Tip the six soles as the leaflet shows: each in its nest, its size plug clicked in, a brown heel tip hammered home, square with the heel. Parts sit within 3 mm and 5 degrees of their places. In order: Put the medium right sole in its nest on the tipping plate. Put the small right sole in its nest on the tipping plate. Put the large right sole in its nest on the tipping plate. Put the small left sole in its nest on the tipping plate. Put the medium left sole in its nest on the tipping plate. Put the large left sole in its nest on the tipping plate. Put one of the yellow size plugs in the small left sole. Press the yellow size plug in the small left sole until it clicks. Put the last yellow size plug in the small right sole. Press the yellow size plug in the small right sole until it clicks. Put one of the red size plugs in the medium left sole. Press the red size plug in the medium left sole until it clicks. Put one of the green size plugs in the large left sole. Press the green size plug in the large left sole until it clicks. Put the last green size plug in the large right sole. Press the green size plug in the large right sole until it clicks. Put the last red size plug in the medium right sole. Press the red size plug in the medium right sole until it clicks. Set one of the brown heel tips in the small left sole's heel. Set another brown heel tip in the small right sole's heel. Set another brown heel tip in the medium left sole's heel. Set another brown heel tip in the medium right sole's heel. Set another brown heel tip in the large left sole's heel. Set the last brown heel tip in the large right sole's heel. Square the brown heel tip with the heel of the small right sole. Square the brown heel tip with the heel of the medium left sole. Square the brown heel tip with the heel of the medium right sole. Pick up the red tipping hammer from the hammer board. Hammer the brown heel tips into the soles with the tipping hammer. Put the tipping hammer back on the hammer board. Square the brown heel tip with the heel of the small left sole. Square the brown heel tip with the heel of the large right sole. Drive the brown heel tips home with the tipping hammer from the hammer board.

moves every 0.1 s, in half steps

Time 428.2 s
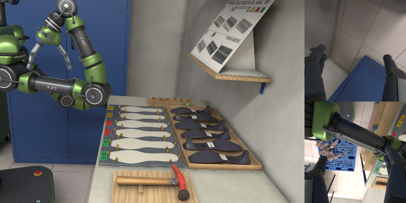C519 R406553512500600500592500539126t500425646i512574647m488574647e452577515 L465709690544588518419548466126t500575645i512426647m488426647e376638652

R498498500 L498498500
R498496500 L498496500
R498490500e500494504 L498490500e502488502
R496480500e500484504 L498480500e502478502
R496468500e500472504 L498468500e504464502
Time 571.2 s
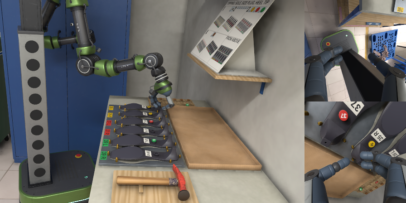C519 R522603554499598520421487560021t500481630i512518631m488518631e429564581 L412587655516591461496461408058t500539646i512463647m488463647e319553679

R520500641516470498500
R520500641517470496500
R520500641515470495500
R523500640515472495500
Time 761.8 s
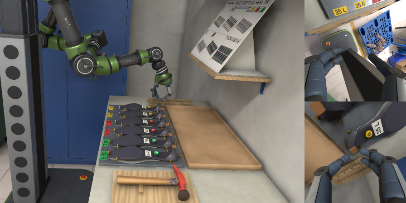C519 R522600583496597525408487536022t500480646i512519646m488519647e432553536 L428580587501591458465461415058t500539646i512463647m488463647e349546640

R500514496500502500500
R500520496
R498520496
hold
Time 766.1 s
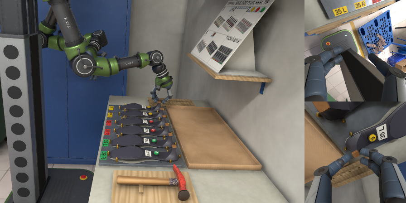C519 R522603583494597525404487526021t500480645i512519646m488518646e432553535 L428580587501591458465461415058t500539646i512463647m488463647e349546640

R500462486500506500500
R503452460500514500500
R504462422500528500500
R507478388500540500500
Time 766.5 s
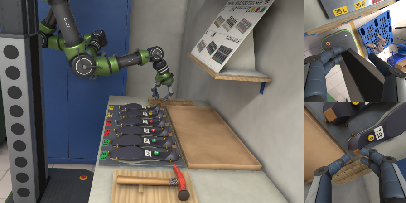C519 R523598578495597525406487533022t500480645i512519646m488519647e431553534 L428580587501591457465461415058t500539646i512463647m488463647e349546640

R509490368500550500500
R511496362500552500500
R509498360500552500500
R509498360500552500500
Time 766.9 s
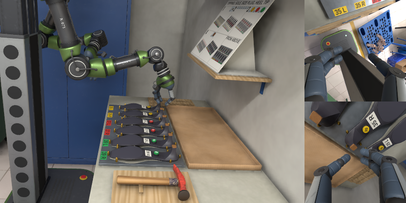C519 R525597556503596526419487557022t500480645i512519646m488519647e427555529 L428580587501591458465461415058t500539646i512463647m488463647e349546640

R509498360498552500500
R509498362498552500500
R509498362498552500500
R509498362500554500500
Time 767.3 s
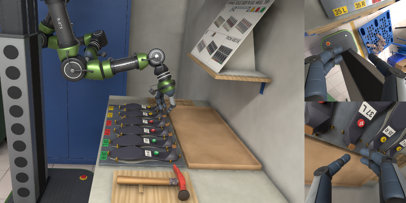C519 R527597534510596525439486578022t500480645i512519646m488519647e426555525 L428580587501591458465461415058t500539646i512463647m488463647e349546640

R509498362500554500500
R509498360498552500500
R509498360498552502500
R511496362498552500500
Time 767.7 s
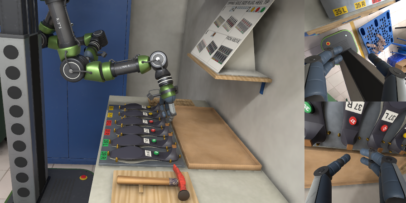C519 R529597512516596521464486592022t500480645i512519646m488519647e429555521 L428580587501591458465461415058t500539646i512463647m488463647e349546640

R509496362498552500500
R511498362498552500500
R509498362498552500500
R509498362500552500500
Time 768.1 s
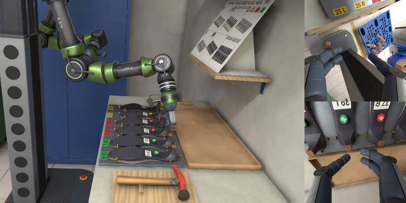C519 R531596490521596515492486599022t500480645i512519646m488519647e435553516 L428580587501591458465461415058t500539646i512463647m488463647e349546640

R509496362500552500500
R509504378500546500500
R506520408498536500500
R503526442498524500500
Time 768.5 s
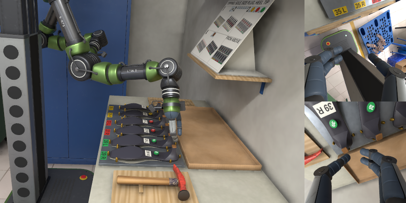C519 R533598470524596510517485597022t500480645i512519646m488519647e442549509 L428580587501591458465461415058t500539646i512463647m488463647e349546640

R499520470
hold
hold
hold
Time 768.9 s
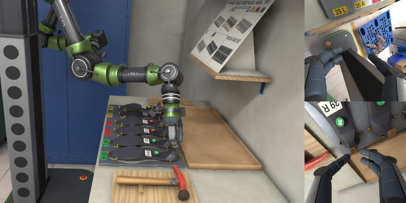C519 R533600466525597508523486596022t500480645i512519646m488519647e443549508 L428580587501591458465461415058t500539646i512463647m488463647e349546640

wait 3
R500498504
hold
hold
R498498502
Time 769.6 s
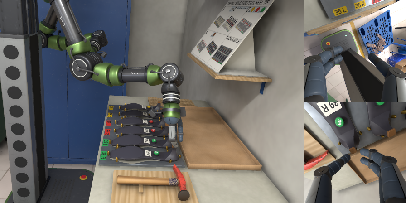C519 R534600466525597508523486596022t500480645i512519646m488519647e443549508 L428580587501591458465461415058t500539646i512463647m488463647e349546640

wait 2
R496504498
R494510496500502502500
R492516496
R494516498
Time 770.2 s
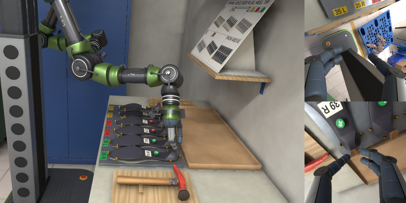C519 R533602465524597508524486596022t500480645i512519646m488519647e443549508 L428580587501591458465461415058t500539646i512463647m488463647e349546640

R496512500
hold
hold
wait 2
Rt500505500i500495500m500495500
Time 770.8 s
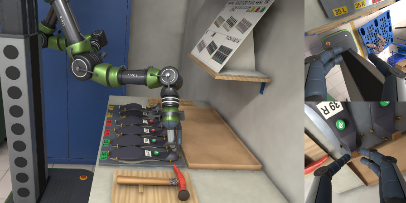C519 R533604465524597508524486596022t500480645i512519646m488519647e443549508 L428580587501591458465461415058t500539646i512463647m488463647e349546640

hold
Rt500505500i500495500m500495500
Rt500505500i500495500m500495500
Rt500505500i500495500m500495500
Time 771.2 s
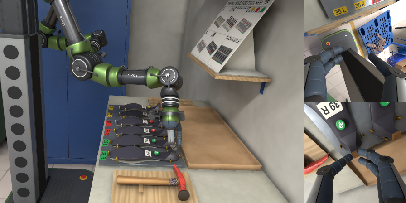C519 R533604465524597508524486596011t500486645i512514647m488513647e443549508 L428580587501591458465461415058t500539646i512463647m488463647e349546640

Rt500499500i500499500m500495500
Rt500499500i500500499m500495500
Rm500495500
Rt500503499i500498499m500499499
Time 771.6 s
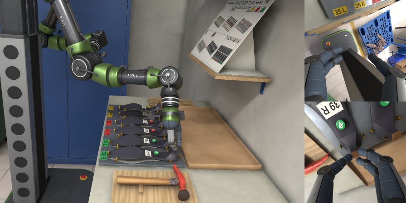C519 R533603465524597508524486596009t500485646i512514647m488508647e443549508 L428580587501591458465461415058t500539646i512463647m488463647e349546640

Rt500506498i500495499m500498498
Rt500508497i500493498m500497498
Rt500506498
hold
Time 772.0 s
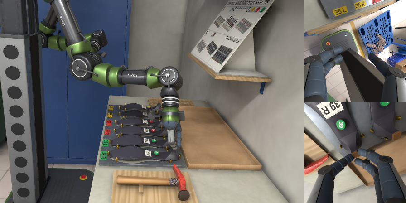C519 R533604465524597508524486596004t500488645i512514647m488504645e443549508 L428580587501591458465461415058t500539646i512463647m488463647e349546640

Ri500492498
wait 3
R498498500500504500500
hold
R498496500500506500500
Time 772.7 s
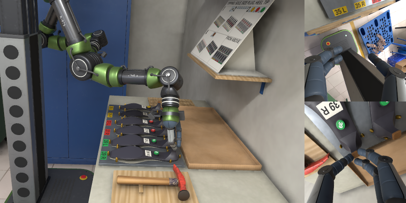C519 R533603465524597507525486596004t500488645i512514647m488504645e443549508 L428580587501591458465461415058t500539646i512463647m488463647e349546640

hold
hold
hold
Rt500503499i500494498
Rt500501499i500498499
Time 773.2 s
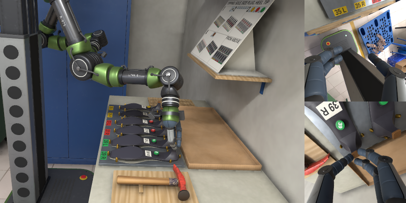C519 R533603465524597507527486595004t500488645i512513647m488504645e443549508 L428580587501591458465461415058t500539646i512463647m488463647e349546640

Rt500499500i500501500m500501500
Rt500498500i500502500m500503500
Rt500497500i500503500m500504500
Rt500496500i500504500m500505500
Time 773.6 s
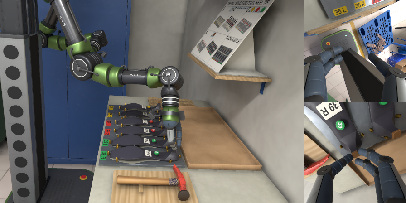C519 R533603465524597507527486595008t500485645i512516647m488506645e443549508 L428580587501591458465461415058t500539646i512463647m488463647e349546640

Rt500489500i500511499m500516501
Rt500486500i500513499m500520501
Rm500517501
Ri500505500m500510501
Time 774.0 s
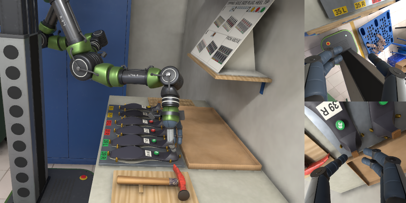C519 R533603465524597507527486595036t500472645i512527646m488524646e443549508 L428580587501591458465461415058t500539646i512463647m488463647e349546640

Rm500505501
hold
R498494500
R498476498
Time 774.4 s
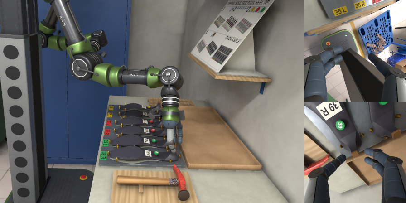C519 R533603465524597507527486595041t500470645i512529647m488528647e443549508 L428580587501591458465461415058t500539646i512463647m488463647e349546640

R496456488498496502500
R493454454496488508500
R488464416492478514500
R485478386490470518500
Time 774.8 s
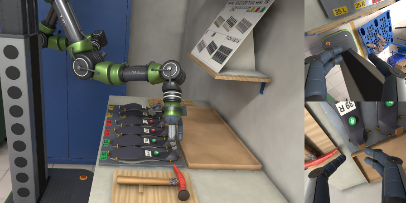C519 R532597457519598506520490597042t500470645i512529647m488529647e445547506 L428580587501591458465461415058t500539646i512463647m488463647e349546640

R483486372489466522500
R483490368489464522500
R483494370489466522500
R485512386490470520500
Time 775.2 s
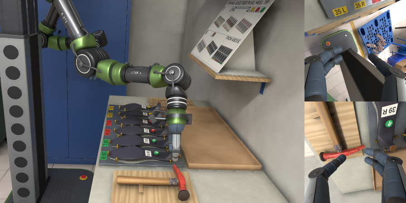C519 R529596436506600504502496600042t500470645i512529647m488529647e451542496 L428580586501591458465461415058t500539646i512463647m488463647e349546640

R486530406490474516500
R489548440
R493552468
R496540490498496502500
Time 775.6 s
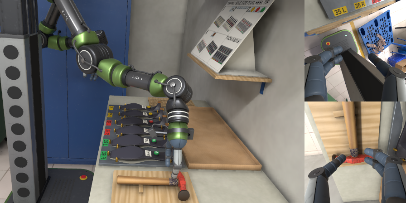C519 R528603426500600501493499600042t500470645i512529647m488529647e454537490 L428580586501591458465461415058t500539646i512463647m488463647e349546640

R498520498498498500500
hold
hold
hold
hold
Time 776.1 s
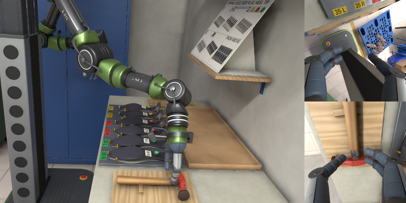C519 R528605425500600500492500600042t500470645i512529647m488529647e455537490 L428580587501591458465461415058t500539646i512463647m488463647e349546640

R496508502
R496520500
R494528500500502500500
R496528500
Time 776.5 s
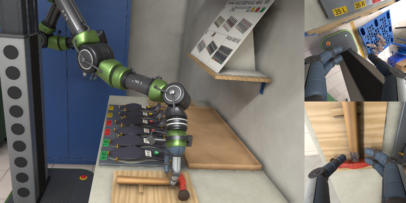C519 R528608425500600500492500600042t500470645i512529647m488529647e455536489 L428580587501591458465461415058t500539646i512463647m488463647e349546640

R496526500
R498524502
R498516502
R498508502
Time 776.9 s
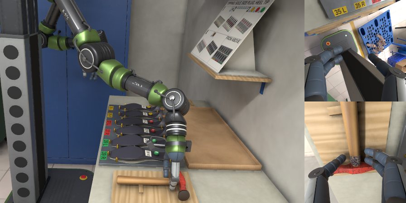C519 R528612425500600500493500600042t500470645i512529647m488529647e456535489 L428580587501591458465461415058t500539646i512463647m488463647e349546640

hold
hold
hold
Rt500505500i500495500m500495500
hold
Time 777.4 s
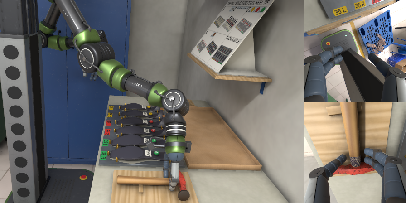C519 R527613425500600500493500600037t500472645i512527647m488527647e456535489 L428580587501591458465461415058t500539646i512463647m488463647e349546640

Rt500505500i500495500m500495500
Rt500505500i500495500m500495500
Rt500505500i500495500m500495500
Rt500505500i500495500m500495500
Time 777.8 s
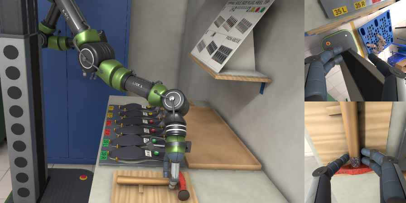C519 R527613425500600500493500600027t500478645i512522647m488521647e456535489 L428580587501591458465461415058t500539646i512463647m488463647e349546640

Rt500505500i500495500m500495500
Rt500505500i500495500m500495500
Rt500501500i500499500m500499500
Rt500510496i500492497m500492497
Rt500520491i500485494m500484494
Rt500527486i500479491m500478491
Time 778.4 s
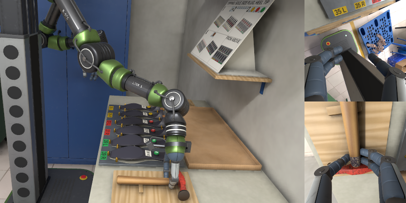C519 R527613425500600500493500600019t500482645i512518646m488518647e456535489 L428580587501591458465461415058t500539646i512463647m488463647e349546640

R498486502m500479491
R498468502m500478491
R498442502t500525488i500479491
R498418502
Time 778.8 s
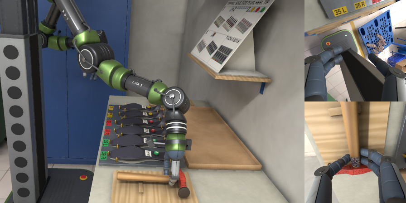C519 R528610425500600500493500600018t500483644i512518646m488518647e455536489 L428580586501591458465461415058t500539646i512463647m488463647e349546640

R498396508506502498500
R498382516516506494500
R495384530530512489500
R493402542544516485500
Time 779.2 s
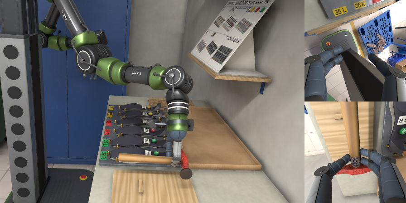C519 R527593427503600507496493600018t500483644i512518646m488518647e453537489 L428580587501591458465461415058t500539646i512463647m488463647e349546640

R493422552554520481500
R495440556559522479500
R495450558561524479500
R493456558561524479500
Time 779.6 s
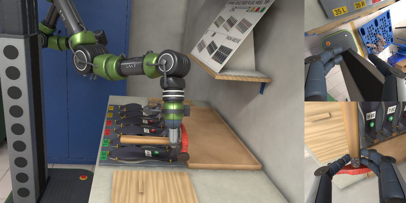C519 R527583436515592535505464593018t500483644i512518646m488518647e452537486 L428580586501591458465461415058t500539646i512463647m488463647e349546640

R493460560563522479500
R493462560563522479500
R493462560563524479500
R493464560563524479500
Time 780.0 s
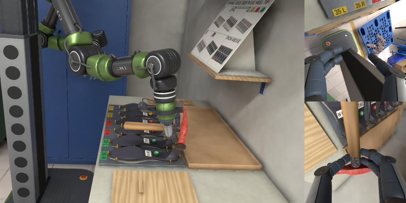C519 R527577445529577558509438578018t500483644i512517646m488517647e448538483 L428580586501591458465461415058t500539646i512463647m488463647e349546640

R493464560563524479500
R493464562563524479500
R493464562563524479500
R490466564563524479500
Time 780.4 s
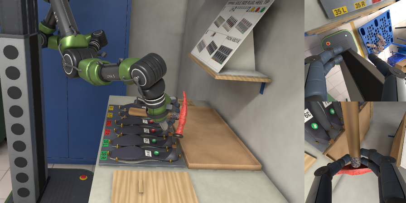C519 R526571456547546575510413548018t500483644i512517646m488517647e442541484 L428580586501591458465461415058t500539646i512463647m488463647e349546640

R493466562563524479500
R493466562561524477500
R493470558557520479500
R493474550546518483500
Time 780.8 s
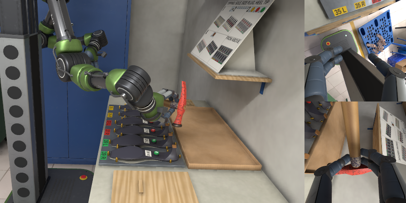C519 R526565466560514579503401515018t500483644i512517646m488517646e435546489 L428580586501591458465461415058t500539646i512463647m488463647e349546640

R493480536534512489500
hold
hold
hold
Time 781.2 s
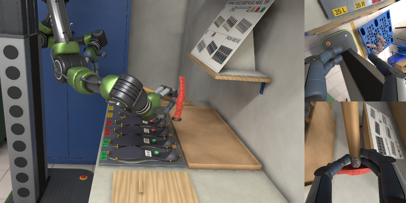C519 R525563470565500576499400501018t500483644i512517646m488517646e432549492 L428580587501591458465461415058t500539646i512463647m488463647e349546640

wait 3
R498496504
hold
hold
R496556504502500494500
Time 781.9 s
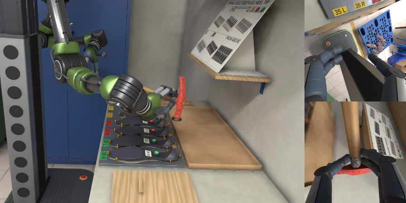C519 R526563470565499576499400500018t500483644i512517646m488517646e432549492 L428580586501591458465461415058t500539646i512463647m488463647e349546640

R496616502504500492500
R494668502506500488500
R496660502504500490500
R494610502
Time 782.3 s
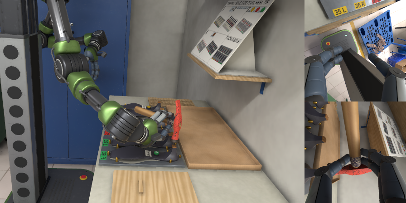C519 R525587470564493577493400496018t500483644i512517646m488517646e433547490 L428580586501591458465461415058t500539646i512463647m488463647e349546640

R496530502
R498430502498502500500t500523489m500477490
R496358504
R497316524
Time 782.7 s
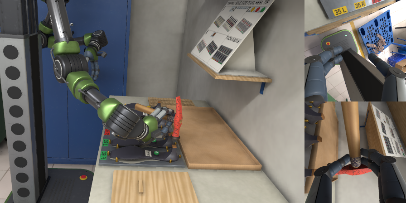C519 R526577470565493576492400497018t500483644i512517646m488517646e433548491 L428580586501591458465461415058t500539646i512463647m488463647e349546640

R487356616
R479418718
R469466801
R466484839
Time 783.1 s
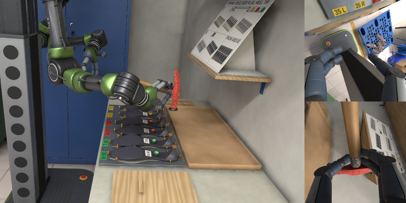C519 R523564503565494576494400498018t500482644i512517646m488517646e421556509 L428580586501591458465461415058t500539646i512463647m488463647e349546640

R462490833
R462494811
R465496787
R467498773
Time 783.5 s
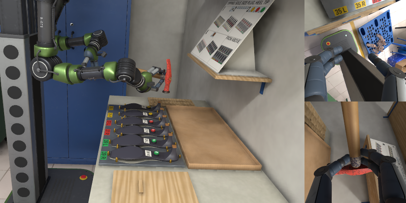C519 R518563553565494576493400498018t500482644i512517646m488517646e398558524 L428580587501591458465461415058t500539646i512463647m488463647e349546640

R470498769
R473496717
R481496638
R490558564
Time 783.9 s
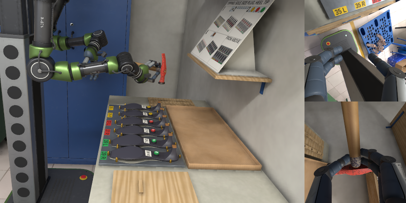C519 R515563585565493576493400497018t500482644i512517646m488517646e394557520 L428580587501591458465461415058t500539646i512463647m488463647e349546640

R498656520
R500702504500498500500
R498658498
R500538496
